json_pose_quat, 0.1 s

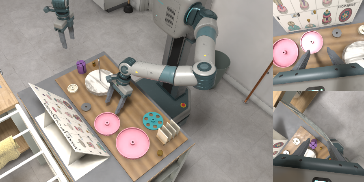R 679 -199 199, -1 0 -100, -84 -54 0, 75. L 689 244 86, 36 0 -93, 0 -100 0, 76. Base. Camera 1101 863 1175, -42 -45 -79, -78 62 6
{"right": {"position": [0.679, -0.199, 0.199], "rotation": [0.001, 0.879, -0.477, -0.003], "gripper": 0.075}, "left": {"position": [0.689, 0.244, 0.086], "rotation": [0.000, -0.984, -0.002, -0.181], "gripper": 0.076}, "base": [0.000, 0.000, 0.000]}

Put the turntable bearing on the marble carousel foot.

{"right": {"position": [0.686, -0.211, 0.192], "rotation": [0.000, 0.869, -0.495, 0.002]}, "left": {"position": [0.730, 0.190, 0.075], "rotation": [0.000, -0.976, -0.002, -0.217]}}
